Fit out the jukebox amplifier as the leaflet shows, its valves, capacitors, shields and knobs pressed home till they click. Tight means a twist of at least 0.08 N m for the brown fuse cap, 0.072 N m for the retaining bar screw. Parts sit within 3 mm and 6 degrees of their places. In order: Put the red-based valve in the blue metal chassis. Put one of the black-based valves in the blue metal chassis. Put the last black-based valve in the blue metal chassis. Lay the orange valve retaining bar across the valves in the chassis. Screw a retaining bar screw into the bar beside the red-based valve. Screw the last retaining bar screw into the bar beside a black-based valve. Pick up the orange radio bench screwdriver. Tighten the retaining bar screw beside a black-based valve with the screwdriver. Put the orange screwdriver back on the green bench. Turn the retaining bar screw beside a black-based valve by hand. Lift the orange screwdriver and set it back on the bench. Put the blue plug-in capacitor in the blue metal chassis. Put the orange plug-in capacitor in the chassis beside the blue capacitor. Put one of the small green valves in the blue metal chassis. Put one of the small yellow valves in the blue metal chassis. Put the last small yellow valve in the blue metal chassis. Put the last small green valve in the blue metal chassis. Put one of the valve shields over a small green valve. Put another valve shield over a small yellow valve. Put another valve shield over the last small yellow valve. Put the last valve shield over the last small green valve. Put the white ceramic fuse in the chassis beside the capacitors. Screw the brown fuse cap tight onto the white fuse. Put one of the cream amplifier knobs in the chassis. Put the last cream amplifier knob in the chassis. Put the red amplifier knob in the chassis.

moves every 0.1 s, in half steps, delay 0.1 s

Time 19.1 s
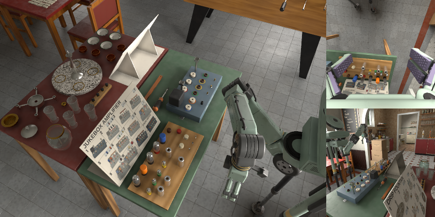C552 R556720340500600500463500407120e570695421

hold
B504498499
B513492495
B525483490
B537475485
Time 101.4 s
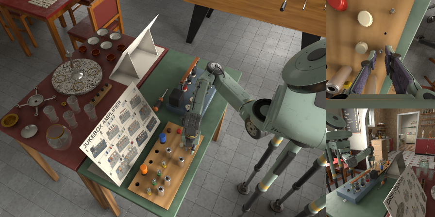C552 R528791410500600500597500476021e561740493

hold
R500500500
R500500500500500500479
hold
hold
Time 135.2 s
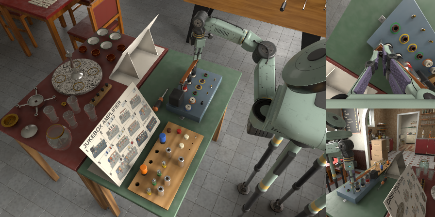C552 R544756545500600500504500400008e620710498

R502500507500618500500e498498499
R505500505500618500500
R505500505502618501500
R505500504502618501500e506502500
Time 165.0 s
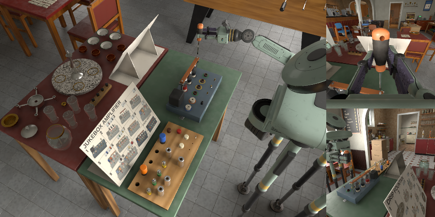C552 R547715545405513529529500596032e674730473

R501504488499504502500
R504526480499506502500e516500480
R502534484500504500500e514516487
R502528494e507522498
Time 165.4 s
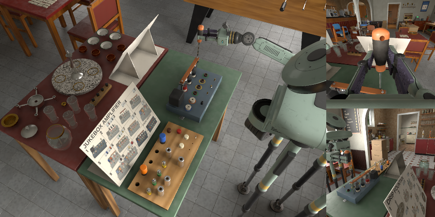C552 R548719542406512532532500595032e677730470

R500518500e501514502
Re502502499
hold
hold
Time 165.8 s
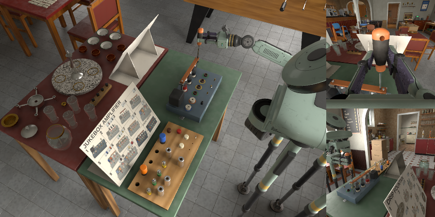C552 R548721542406513532532500595032e677731471

hold
R501500504
R499502510
R497502512
R497502510500498500500
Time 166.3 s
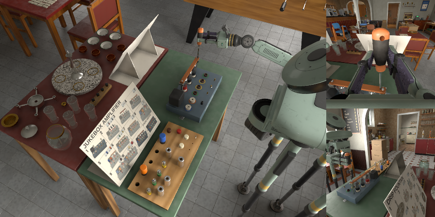C552 R548721543406513532532500595032e676732472

R497502510
R500502508499498502500
hold
R500502500
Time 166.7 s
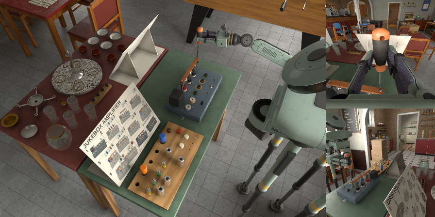C552 R547722545405512530530501595032e675735473

R500508500
R500512500
R500512500
R500500500
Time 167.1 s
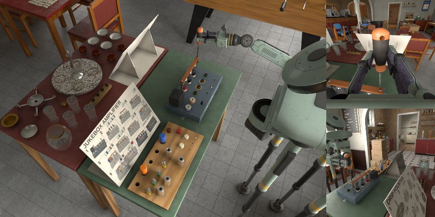C552 R548722545405512530530501595032e676736473

R498498501
hold
hold
hold
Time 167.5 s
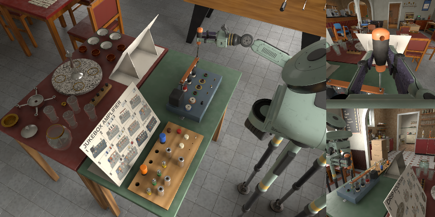C552 R547722545405512530530501595032e675735473

R500500500
R500494500
R500484500500496500500
R500474500500492500500
R500470500
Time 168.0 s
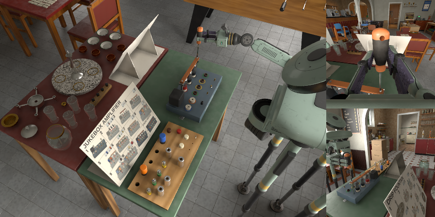C552 R547720545405512528528501596032e674736475

R500470500
R500476500
R501488496500502500500
R502512484500506500500
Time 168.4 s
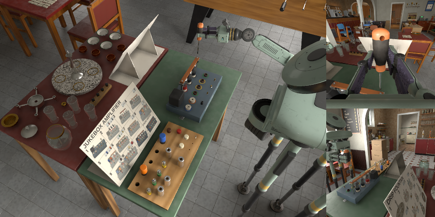C552 R547714545404512527527501596032e674733475

R504528478500506500500
R502532486502504501500
R501528496
R500514500
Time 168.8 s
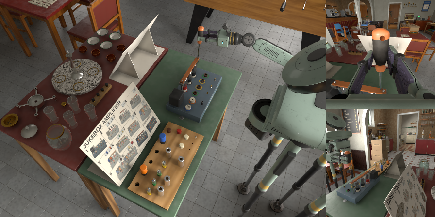C552 R548720542406512531531500595032e677734471

hold
R500500500
hold
R499500502
R498500506
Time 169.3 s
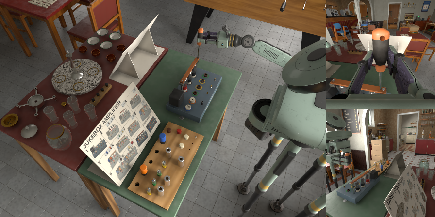C552 R548721542406512530531500595032e677734472

R497502510500502500500
R497504512
R497502510499502502500
R499502510
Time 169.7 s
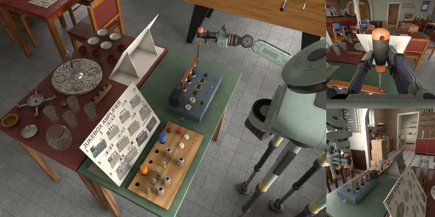C552 R547722544406512531531500595032e676734473

R500500506500502500500
R499502502
R501506498
R500510500
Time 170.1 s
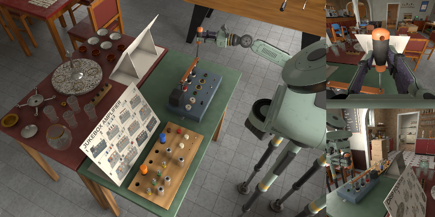C552 R547722545406512532532501595032e676734473

R500512500
R500500500
hold
hold
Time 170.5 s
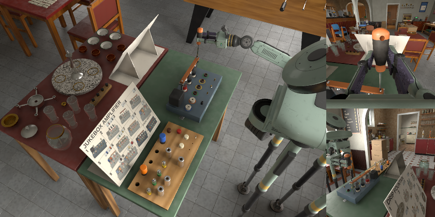C552 R547722545406512532532500595032e676734473

R500498500
hold
hold
R500486500500496500500
R500474500500492500500
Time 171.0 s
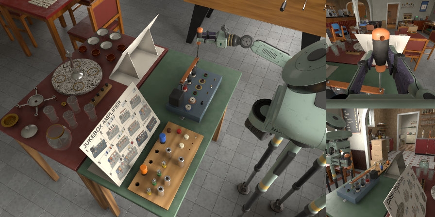C552 R547721545406512531531501595032e676735473

R500470500
R498470499
R498474499
R497480497500496500500
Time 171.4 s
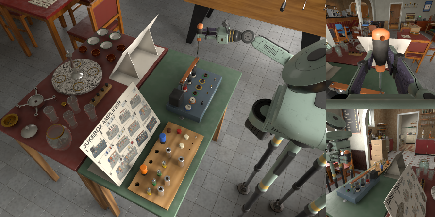C552 R547715545405512529529501596032e674733475

R486488477500482500500
R473498455499464502500
R461500439499450502500
R457500434502442501500e428572565
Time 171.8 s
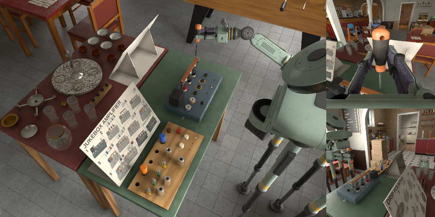C552 R542714537401512505505501600032e668743482

R456500429502440501500e407570569
R456500427499440502500e396560564
R456500429500440500500e390548556
R458500430500440500500e381534551
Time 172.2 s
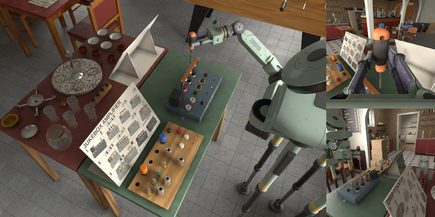C552 R532713521408512462462500592032e647756496

R456502429500440500500e375526544
R457502432500442500500e372520534
R460514435500450500500e394516522
R467528447500464500500
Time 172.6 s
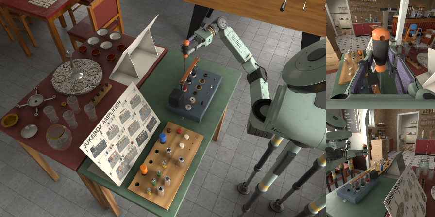C552 R523715507432512428428500569032e622761504

R482532468500480500500
R493528490
R500518500
hold
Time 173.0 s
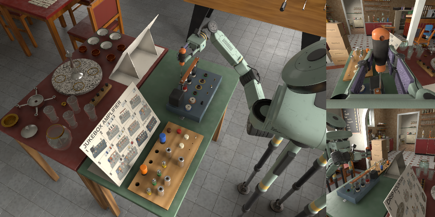C552 R521721503438512422422500562032e618764503

hold
hold
R501500496498498499500
R502502492
R505502491
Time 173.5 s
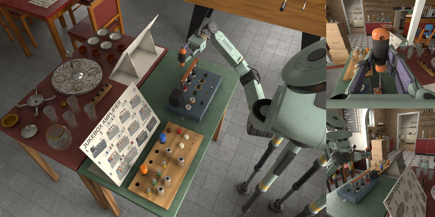C552 R521721502439511422421501562032e618765503

R505502491
R505502491
R504502493499498502500
R502502499
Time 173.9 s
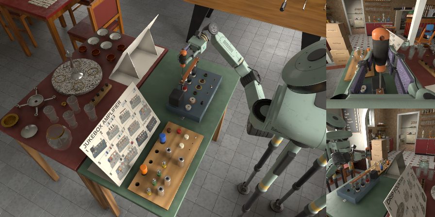C552 R522721500439511422421501562032e619766503

R500504500
R500508500
R500512500
R500512500
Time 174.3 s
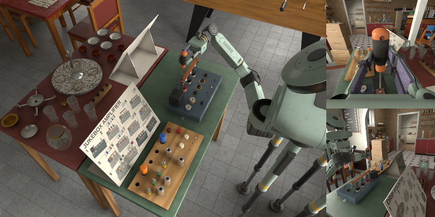C552 R523723500439511421421500561032e619767503

R498510499
R498500499
hold
hold
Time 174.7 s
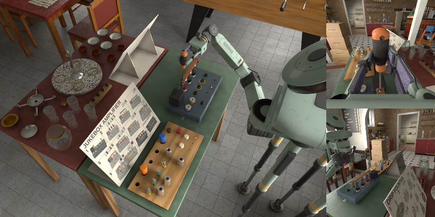C552 R522723500439511421421500561032e619767503

hold
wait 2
R500504500
R500508500500502500500
R501510498501514498500
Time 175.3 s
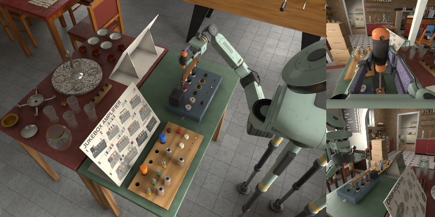C552 R523723500439511422421499562032e619768502

R501510498499528498500
R501510498499534498500
R500510500499536496500
R498510499499534496500
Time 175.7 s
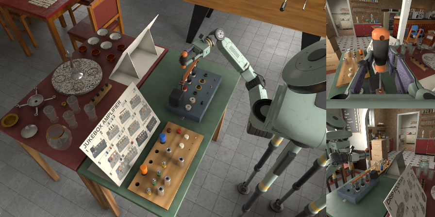C552 R523723500422510438437499578032e629773499

R501510498499532496500e558510479
R500510500499522496500
hold
hold
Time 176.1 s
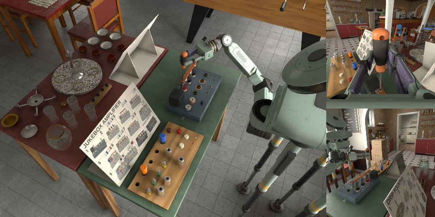C552 R523723500414510450450500587032e637774496

R498498499499496496500
R498486499501494498500
R498472499501496498500
R502466501
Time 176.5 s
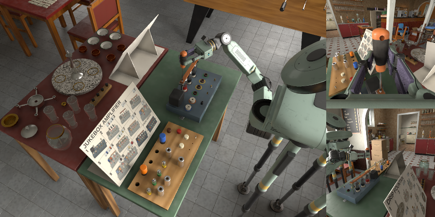C552 R523720500415512448448500585032e635771498

R502472501
R498480499
R492490498504496493500
R487500496514490481500
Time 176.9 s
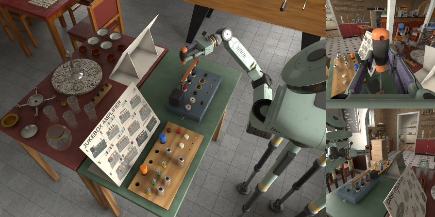C552 R522716500416514447447501585032e634766499

R473506492527482464500e461392528
R459514490537476450500e434354529
R444536486547472445500
R430562484553472444500
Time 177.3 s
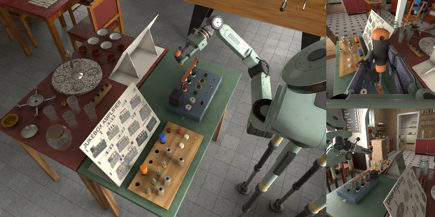C552 R514720498438554443433500574032e620740505

R423584484557472447500
R425598485560472449500e376414481
R433604487563472454500e387430472
R443602490566472458500e395448468
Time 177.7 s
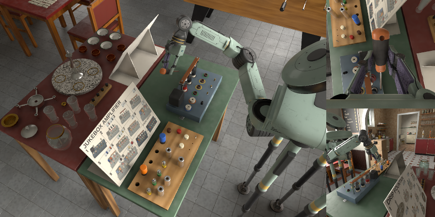C552 R498740494477591466418501557032e593721502

R456602494562474464500e413466469
R466604496556476470500e432482475
R480604498538484482500e461510491
R490604499521492491500e484528504
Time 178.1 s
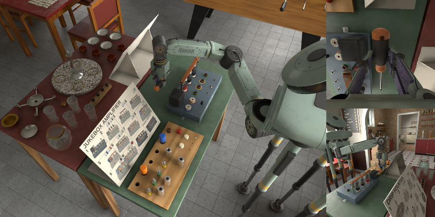C552 R490762493502600502410501543032e578718497

R496602499e499542512
R498600499e506546514
R500594500
R501584498
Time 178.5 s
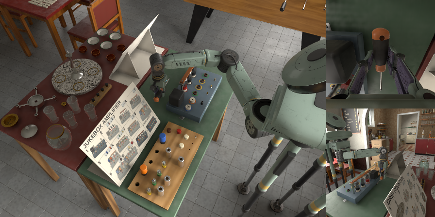C552 R490783494503600505409501542032e578727499

R501558498
R500534500
R500514500
hold
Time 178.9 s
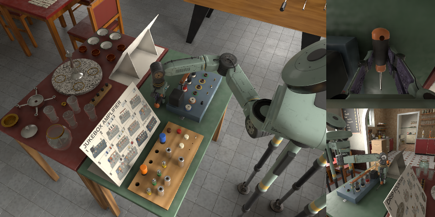C552 R490793493503600505409500542032e578732500

R500500500
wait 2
R500504500
R500508500
R500512500
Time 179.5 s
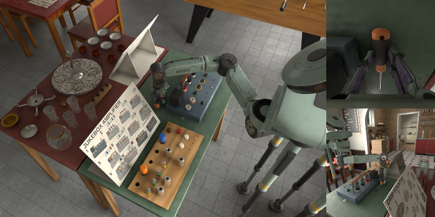C552 R490794493503600505409500542032e578733500

R499512502502500501500
R499510502
R500500500500500500500
hold
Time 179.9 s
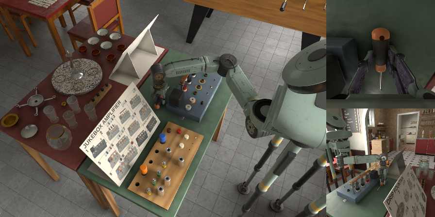C552 R490794493502600505409500542032e578733501

hold
hold
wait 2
R500498500500500500514
hold
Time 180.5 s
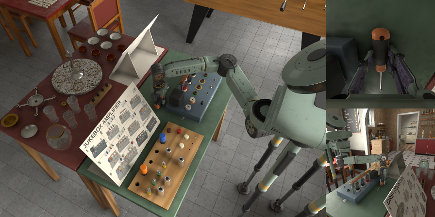C552 R490794493502600505409500542032e578733501

hold
R499498502
hold
R500500500
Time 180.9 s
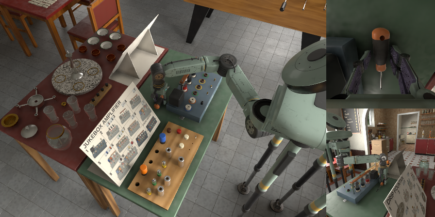C552 R490794494502600505409500542046e578733501

hold
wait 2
R500490500
R500476500
R500458500
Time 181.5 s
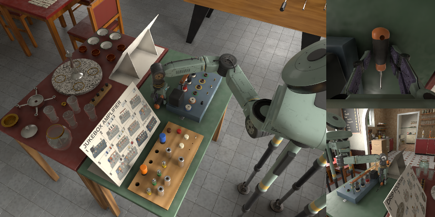C552 R490792494502600505409500542046e578732500

R502442501500494500500
R507430506500472500500e507466496
R511424512500446500500e513466498
R521422521500420500500e525470501
